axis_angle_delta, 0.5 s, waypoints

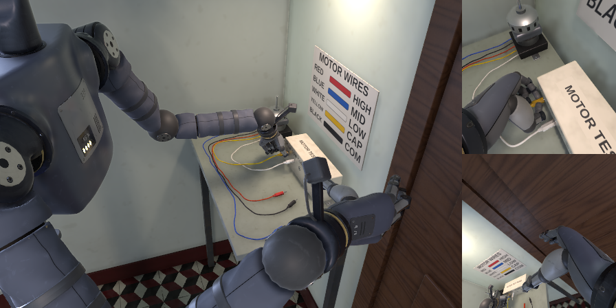R 591 -122 445, 9 96 -26, 100 -10 -1, 96, tips 15 -12 123, 21 106 124, 4 106 125, -13 107 122, -28 104 102. L 554 509 37, 48 -17 -86, 22 -93 31, 0, tips 17 -36 106, 19 -57 108, 7 -45 63, -10 -43 56, -22 -42 52. Camera 412 -597 841, -4 81 -58, 100 3 -2

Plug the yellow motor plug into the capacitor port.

right position: 0.2 0.1 -0.1; rotation: -0.29 0.95 0.09 0.1
left position: 1.6 0.5 0.1; rotation: 0.35 -0.63 -0.70 0.2; thumb: 0.3 -1.5 -0.8; index: 0.2 1.6 -1.0; middle: 0.0 0.0 0.0; ring: 0.0 0.0 -0.1; little: 0.0 0.0 0.0
